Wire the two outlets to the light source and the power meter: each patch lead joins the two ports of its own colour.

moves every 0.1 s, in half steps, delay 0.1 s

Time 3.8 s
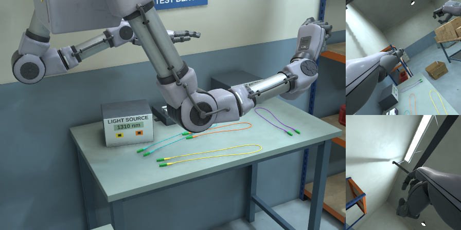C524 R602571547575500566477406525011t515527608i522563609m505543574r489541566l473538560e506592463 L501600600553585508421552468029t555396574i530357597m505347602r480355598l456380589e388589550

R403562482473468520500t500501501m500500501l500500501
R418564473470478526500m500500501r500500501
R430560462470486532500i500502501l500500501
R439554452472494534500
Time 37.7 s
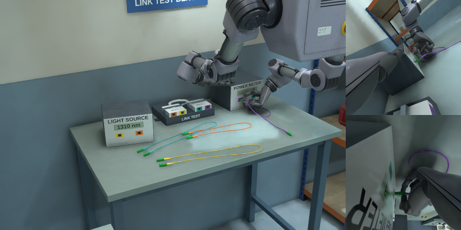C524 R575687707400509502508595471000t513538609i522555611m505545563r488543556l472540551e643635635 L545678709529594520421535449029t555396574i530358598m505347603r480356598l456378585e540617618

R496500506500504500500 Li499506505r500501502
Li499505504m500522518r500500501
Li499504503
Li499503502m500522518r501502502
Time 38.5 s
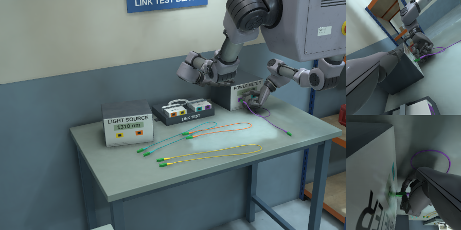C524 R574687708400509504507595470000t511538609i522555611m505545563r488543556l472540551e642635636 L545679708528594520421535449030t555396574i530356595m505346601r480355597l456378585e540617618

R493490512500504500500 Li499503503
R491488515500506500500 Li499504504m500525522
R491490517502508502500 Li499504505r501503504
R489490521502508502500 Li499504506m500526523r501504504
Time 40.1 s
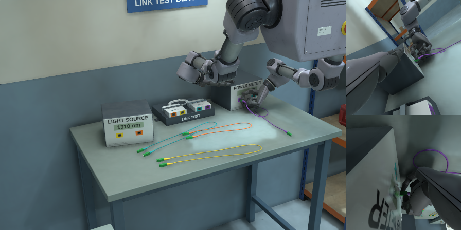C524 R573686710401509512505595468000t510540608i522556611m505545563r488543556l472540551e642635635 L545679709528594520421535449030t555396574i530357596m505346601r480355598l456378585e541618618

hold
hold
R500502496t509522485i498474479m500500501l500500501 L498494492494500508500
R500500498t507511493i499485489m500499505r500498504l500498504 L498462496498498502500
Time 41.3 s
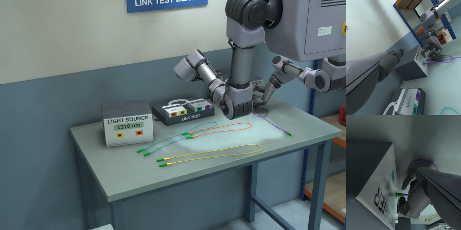C524 R582683710401513506511597478008t516530608i522563609m505543574r489540567l473538559e647636634 L532659681520590538456543421027t555396574i530357598m505351607r480355597l456378585e549638582

R538462476548464477500 L451460389509434489500
R539470480548464477500 L449458387509434491500
R539476482548464477500 L451458387506438492500m500499499
R537476484548464477500 L449458387506440492500
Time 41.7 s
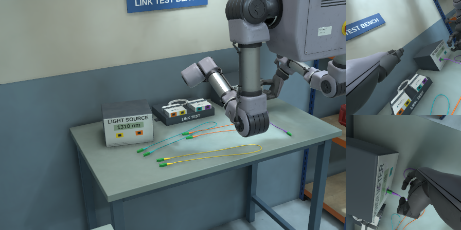C524 R591676705406531488529594517009t515529608i522563610m505543574r489540567l473538559e651638626 L521650658506587550501550413029t555396574i530357597m505347602r480355597l456378585e557640551

R535478484547464479500 L456466401506454494500
R537480486548464477500 L467472424504468496500
R537480486546466477500 L477480450502482498500
R537478486547466479500 L486486469502490500500
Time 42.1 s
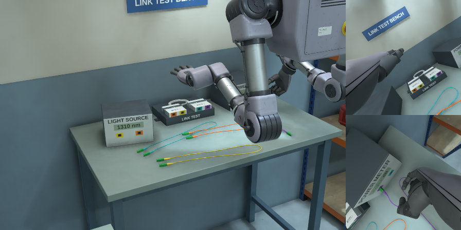C524 R600672701418553479534575557009t515529608i522563610m505543574r489540567l473538559e652640618 L512644639494585553529552420029t555396574i530357597m505347602r480355597l456378585e561634528

R537480484547466479500 L493492484
R539478484548466477500 L498498494500498500500
R541476485546466477500
R543476485545466479500
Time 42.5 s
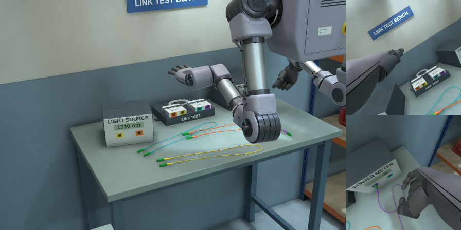C524 R609668698434573482525543587009t515529608i522563610m505543574r489540567l473538559e655641608 L510642636493584553531553421029t555396574i530357597m505347602r480355597l456378585e559631522

R543478483539470480500
R541480483533474484500
R533484486525482490500
R525488490516488493500
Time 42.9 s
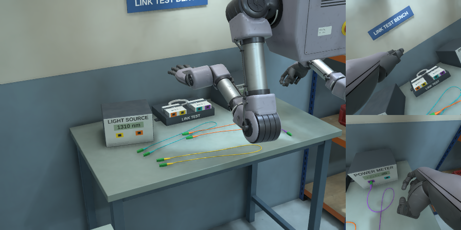C524 R619663695448585492509515598009t515529608i522563610m505543574r489540567l473538559e664640599 L510642636493584553531553421029t555396574i530357597m505347602r480355597l456378585e559632523

R512494495508494497500
hold
L500500500
hold
hold
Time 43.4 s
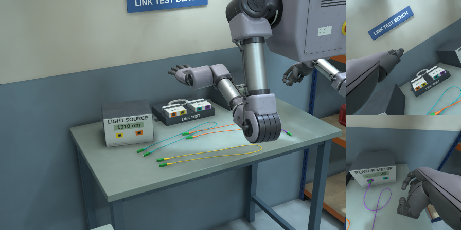C524 R622662694450587495505509599009t515529608i522563610m505543574r489540567l473538559e670638596 L510642636493584553531553421029t555396574i530357597m505347602r480355597l456378585e560632523

hold
R500500502
R498500504
hold
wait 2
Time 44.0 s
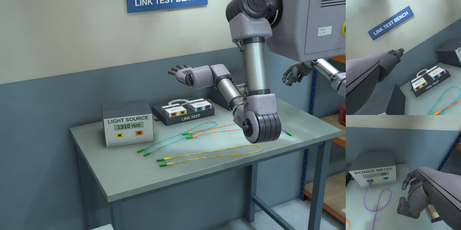C524 R621662694450586495505509599009t515529608i522563610m505543574r489540567l473538559e669639597 L510642636492584553531553421029t555396574i530357597m505347602r480355597l456378585e560632523

hold
B500505503
B499513509
B499522515
B499531521
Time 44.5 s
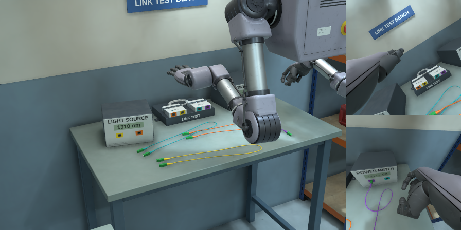C524 R618662694450587494504509599009t515529608i522563610m505543574r489540567l473538559e667639596 L508642634492584553532553421029t555396574i530357597m505347602r480355597l456378585e558632521

B499539527
B498546532
B497554537
B497559540
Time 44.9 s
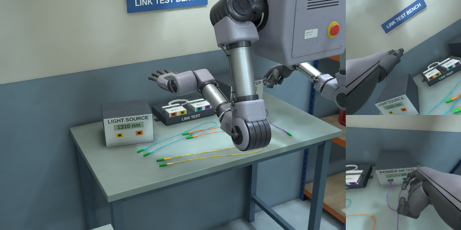C524 R594662687451587490497509600009t515529608i522563610m505543574r489540567l473538559e651639594 L489642619488584552538553424029t555396574i530357597m505347602r480355597l456378585e548632510

B496562543
B496566546
B496568546
B496568547
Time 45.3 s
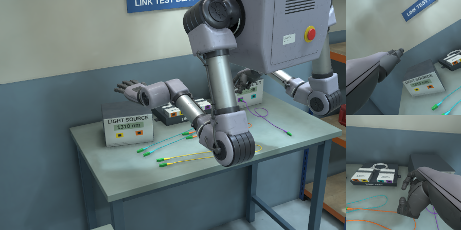C524 R556662670453587484483509598009t515529608i522563610m505543574r489540567l473538559e624639586 L460642589481584550548553430029t555396574i530357597m505347602r480355597l456378585e533631489

B495567547
B496567546
B496564543
B497561542
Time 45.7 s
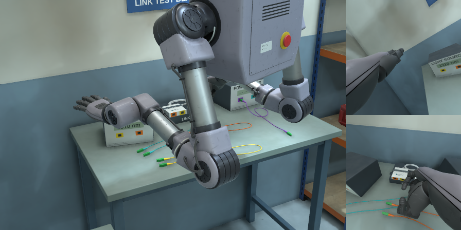C524 R517662647455587477470509595009t515529608i522563610m505543574r489540567l473538559e596639573 L434642553474584547557553437029t555396574i530357597m505347602r480355597l456378585e520631465

B497554538
B497548534
B498541528
B499534523
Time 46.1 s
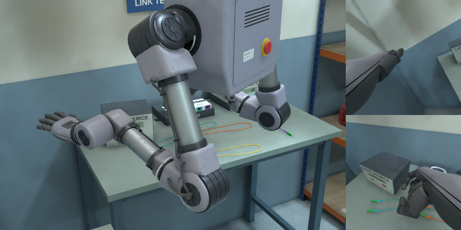C524 R487662624458587472459509591009t515529608i522563610m505543574r489540567l473538559e575639560 L416642521469584544564553444029t555396574i530357597m505347602r480355597l456378585e512631443

B499526518
B499517512
B500508505
hold
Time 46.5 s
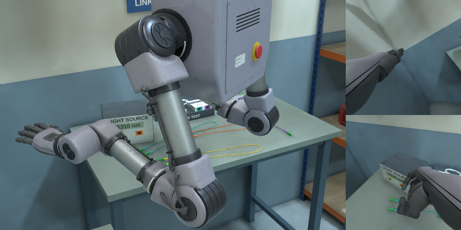C524 R474662611460587470454509588009t515529608i522563610m505543574r489540567l473538559e565639552 L408642504466584542567553448029t555396574i530357597m505347602r480355597l456378585e509631432

hold
hold
hold
hold
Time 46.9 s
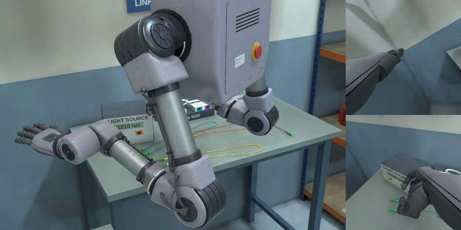C524 R474662612460587470454509588009t515529608i522563610m505543574r489540567l473538559e565639553 L409642505466584542567553448029t555396574i530357597m505347602r480355597l456378585e509632433

hold
R507510486
R514524475
R520552467
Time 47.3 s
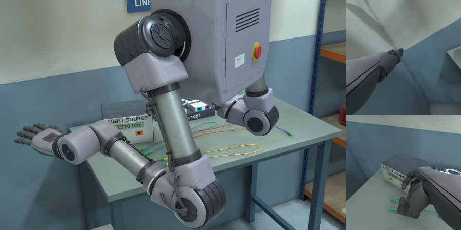C524 R474663611460587470454509588009t515529608i522563610m505543574r489540567l473538559e566639551 L408642505466584542567553448029t555396574i530357597m505347602r480355597l456378585e509632433

R520578473
R508592504
R492592534
R488576539500500500500
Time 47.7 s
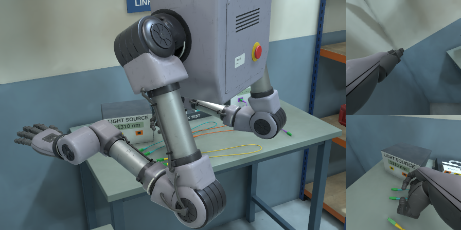C524 R478678607460586470454510588009t515529608i522563610m505543574r489540567l473538559e569637545 L409642505466584542567552448029t555396574i530357597m505347602r480355597l456378585e509632433

R493560524
R499542510
R500528504
R500512502
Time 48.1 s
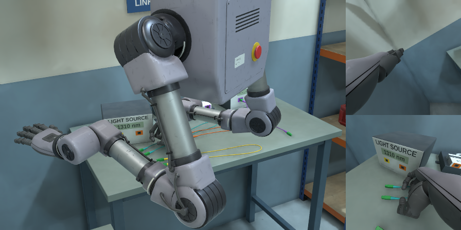C524 R476692612460586469453510588009t515529608i522563610m505543574r489540567l473538559e566638550 L408642505466584542567553448029t555396574i530357597m505347602r480355597l456378585e509632433

hold
R500500500
hold
hold
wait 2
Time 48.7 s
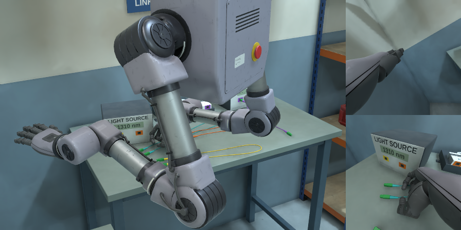C524 R476693613460586470454510588009t515529608i522563610m505543574r489540567l473538559e566638550 L408642505466584542567553448029t555396574i530357597m505347602r480355597l456378585e509632433

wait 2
R489502487
R476506474
R466512466
R466516464
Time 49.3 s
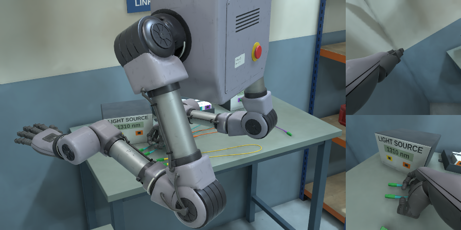C524 R472694609460586469454510588009t515529608i522563610m505543574r489540567l473538559e563639547 L408642505466584542567553448029t555396574i530357597m505347602r480355597l456378585e509632433

R479520477
R495522492
R502518500
R500514502
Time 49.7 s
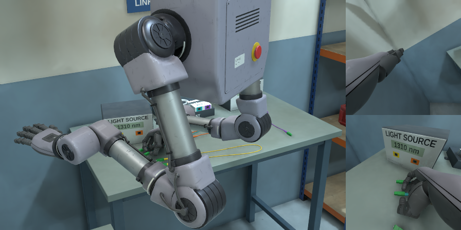C524 R469699605460586470454510588009t515529608i522563610m505543574r489540567l473538559e557639542 L408642505466584542567553448029t555396574i530357597m505347602r480355597l456378585e509632433

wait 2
Ri500501500
hold
Rt500502500i500499500
R498502502r500500499
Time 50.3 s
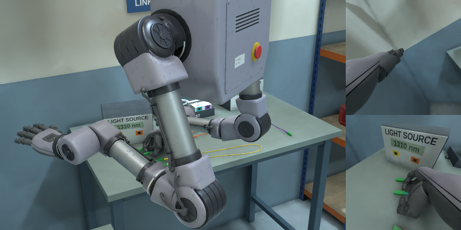C524 R469700605460586470454509588009t516529608i522563609m505543574r489540567l473538559e557639543 L408642505466584542567553448029t555396574i530357597m505347602r480355597l456378585e509632433

R496500504t500506499i499495498m500500498r500500497l500500498
R498500504t500509497i499492496m500500497
Rt501509497i500492496m500500497r500500497l500500497
Rt501507498i500494498m500500497r500500497
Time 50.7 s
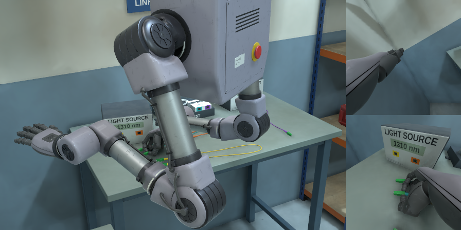C524 R468700606460586470454510588000t516536606i522557607m505543572r489540564l473538558e556640543 L408642505466584542567553448029t555396574i530357597m505347602r480355597l456378585e509632433

Rt501503500i500498500m500500497r500500497l500500498
Rt500500501i500499501m500500497r500500497l500500498
Rm500500497r500500497l500500498
Rt500502499i500497500m500500497l500501498
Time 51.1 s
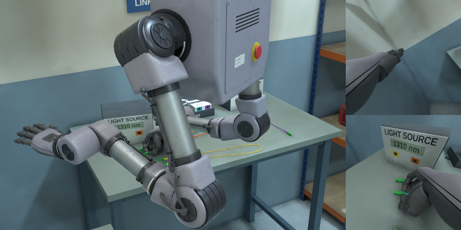C524 R468699606460586470454510588000t516536607i522557608m505544568r489540560l473538555e556640543 L408642505466584542567553448029t555396574i530357597m505347602r480355597l456378585e509632433

R500500500t500503499m500500497r500501498l500501498
Ri500497499m500500497
Rt500504499m500501498r500501499l500501499
Ri500497499r500501499l500501499
Rr500501499
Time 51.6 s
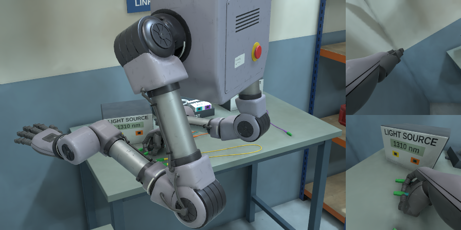C524 R468699606460586470454510588000t516536607i522556608m505544564r488541558l473539552e556640543 L408642505466584542567553448029t555396574i530357597m505347602r480355597l456378585e509632433

Rr500501499
hold
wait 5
R500494498
R500482498
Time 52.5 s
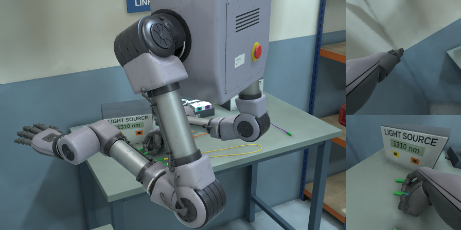C524 R468699606460586470454510588000t515537608i522556609m505545564r488542556l472540552e556640543 L408642505466584542567553448029t555396574i530357597m505347602r480355597l456378585e509632433

R500462500
R500448498
R509448483
R518456465
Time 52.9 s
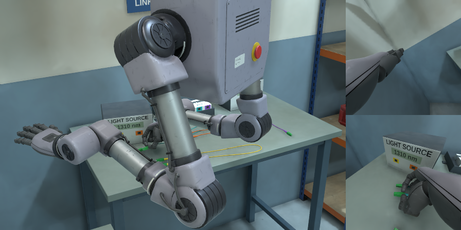C524 R468690605460586470454509588000t515537608i522556609m505545564r488542556l472540552e557639542 L408642505466584542567553448029t555396574i530357597m505347602r480355597l456378585e509632433

R523468457
R518482463t501505498i500495498
R509492481t501504499i500496498m500500499l500501499
hold
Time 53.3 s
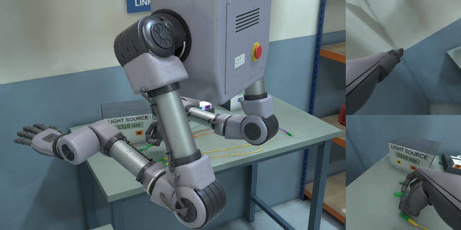C524 R473684597460587470454509588000t515537608i522556609m505545564r488542556l472540552e560637532 L408642505466584542567553448029t555396574i530357597m505347602r480355597l456378585e509632433

hold
hold
B502495495
B504487486
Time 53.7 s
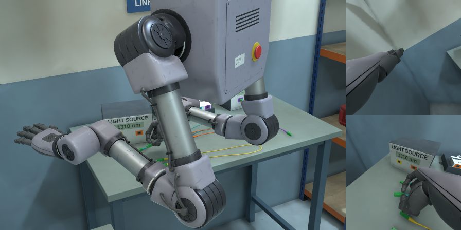C524 R473684597460586470454510588000t515537608i522556609m505545563r488542556l472541551e560637532 L408642505466584542567553448029t555396574i530357597m505347602r480355597l456378585e509632433

B507478476
B509469466
B512460457
B514453449
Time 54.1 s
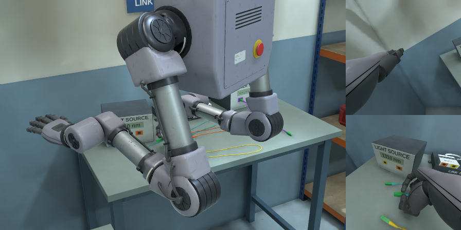C524 R484685611457586473461510592000t515537608i522556609m505545563r488542556l472541551e565637538 L412642525470584544563553442029t555396574i530357597m505347602r480355597l456378585e507632442

B515448444
B516443438
B517439434
R502500500 B517435429
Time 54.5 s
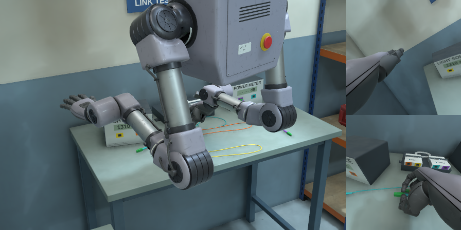C524 R513685639453586481478510597000t515537608i522556609m505545563r488542556l472541551e579637552 L427642567478585549552552432029t555396574i530357597m505347602r480355597l456378585e506632468

B517435429
B517434429
B517435430
B517438432
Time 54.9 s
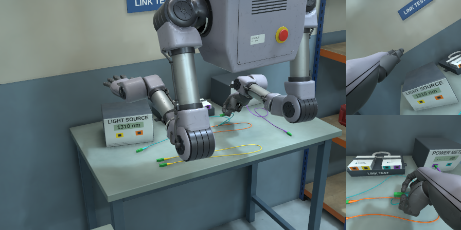C524 R555684666450586491500510600000t515537608i522556609m505545563r488542556l472541551e600637566 L455642614489585552536552423029t555396574i530357597m505347602r480355597l456378585e510632500

B516442437
Rt501504498m500500501 B515447443
Rt501505497i499495497 B514453449
Rt501504498i500496498 B512460456
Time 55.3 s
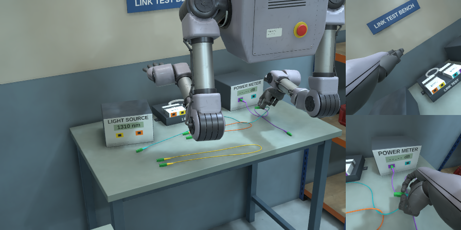C524 R595684682450586501518510598000t515537608i522556609m505544563r488542556l472541551e621637575 L487642650499585553521552417029t555396574i530357597m505347602r480355597l456378585e520632528

B509468465
Rt501505497i499495497m500500499 B507475473
Rt501503498i500496498 B505485483
B503494492
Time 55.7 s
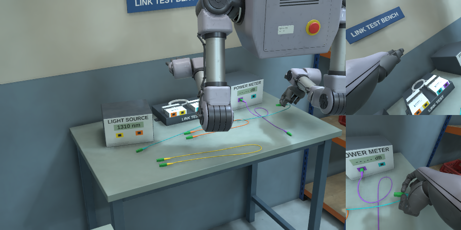C524 R618684687450586506528510596000t515537608i522556609m505545563r488542556l472541551e634637578 L507642665505584553512552416029t555396574i530357597m505347602r480355597l456378585e528632542

Rt501504498
hold
Rm500500501
Rl500499501
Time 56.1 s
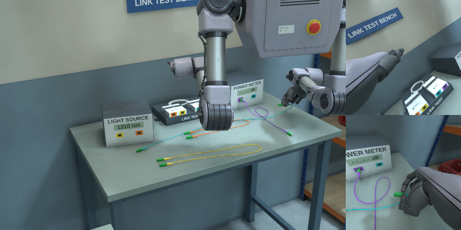C524 R618684687450586506529510595000t515537608i522556609m505544563r488542556l472541551e635637579 L508642666505584553512553416029t555396574i530357597m505347602r480355597l456378585e529632544

hold
hold
R491500509486508507500t501505498i500495497 L511506517500506502500
R481500519471518516500t502509496i500491495r500500501 L526516538498516502500
R478498529463524522500t502513493i499488492 L546524567498534504500
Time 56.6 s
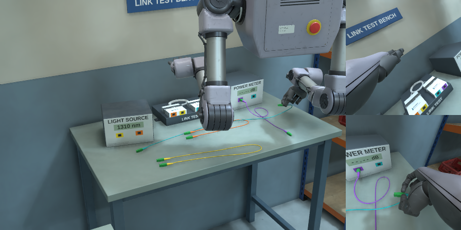C524 R618685687448586504531514594000t515537608i522556609m505545564r488542556l472540552e634637580 L509643667506585553510552415029t555396574i530357597m505347602r480355597l456378585e530632546

R476500525454526525500m500500499r500500499 L559532582496550508500
R479502521450530529500l500501499 L563536588495560510500
R481500521450530529500t503516491i499485490 L561534588493566510500
R481502519450530529500t504518489i499483488 L557532582493566510500
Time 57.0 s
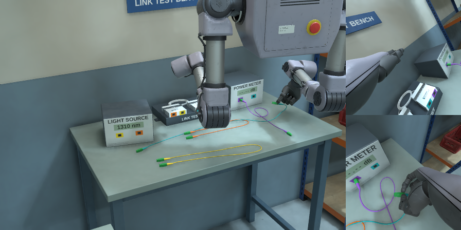C524 R612684692433573490542549576000t515537608i522556609m505545563r488542556l472540552e634640595 L521650683518587547479550416029t555396574i530357597m505347602r480355597l456378585e528639566

R483502519450530529500t504521488i498481486 L555530578495566510500
R485502519448530529500t505523485i499479483 L555530576495566510500
R483502519450528529500t505525483i498477481 L555532576493564510500
R483502521450528529500 L557532580493562510500
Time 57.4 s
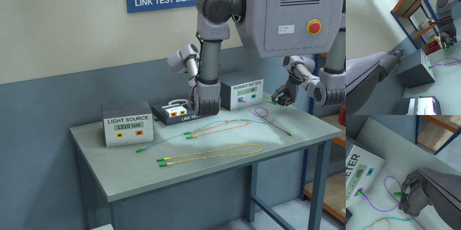C524 R607684695416551484542581540000t515537608i522556609m505544563r488542556l472541551e639641609 L533657700529590531437543435029t555396574i530357597m505347602r480355597l456378585e524640596

R483504521450530529500r500501500 L557532578494558508500
R481504521450530529500 L554532571496548506500
R479506523454528527500 L546534561498538506500
R478508525463524522500 L532540538498526506500
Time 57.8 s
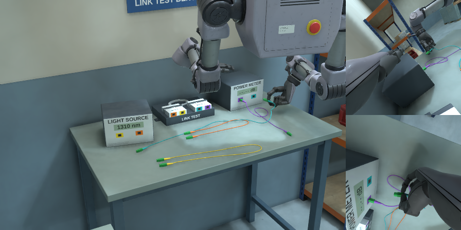C524 R602683700404526490526597498000t515537609i522555609m505544563r488543556l472541551e645639622 L546664716533593513413536467029t555396574i530357597m505347602r480355597l456378585e528628627

R478508529471518516500 L515540519498514504500
R480510525483510509500 L504536504
R487510519t505524483i498479483 L500528500500500500500
R493506510t505520487i499482487m500501499r500500499l500500499 L500528500
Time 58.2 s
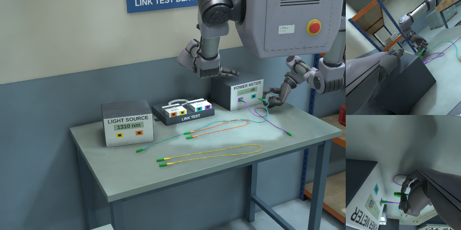C524 R598685706401512499512596474000t515537609i522555609m505544563r488543556l472541551e645636631 L550672722532594507408533478029t555396574i530357597m505347602r480355597l456378585e528619639

Rt504516490i499486491m500501498r500501498l500501499 L500532500
Rt503512492i499489493r500500499 L500532498
L502530496
Rt503512493m500500501r500500501l500499501 L502532492r500501501
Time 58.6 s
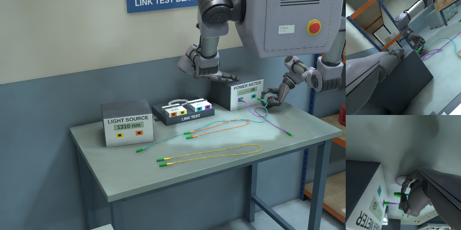C524 R597685708401512499512596474000t515537608i522555609m505545561r488544554l472541550e644636633 L550678722533594508408534479031t555396574i530356596m505345600r480354596l456378585e527618641

L505536490i500501502m500504505
L505532490t501500500i500502503m500504505r500504505
L503530488m500505506
Lt500500501i499504505m500506507r501505506
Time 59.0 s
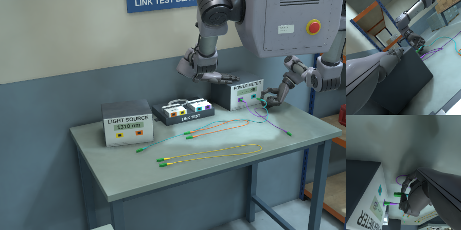C524 R596685708401512499512596474000t515537608i522555609m505545562r488544555l472540551e643635633 L551681722537592509410538479033t555396574i531353592m505343597r480352593l455377584e526616642

Lt501501501i499504506r501506507
Li499505506m500506508l500501502
Lt502501501i499506507m500507508r501507508
R502500494 Li499505506m500508509l501502503
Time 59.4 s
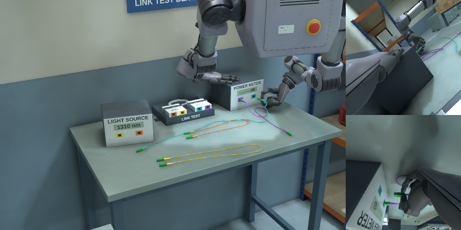C524 R597685708401512499512596474000t515537608i522555609m505546562r488544555l472540551e643636633 L551681722538592509410539479032t555396574i531354593m505343598r480353594l455377584e526617642

Li499507508m500508509r501508509l500501501
Lt503501501i499508509m500509510l500501501
R502500496 Li499508509r501508509
Li499508509m500510511r501509509
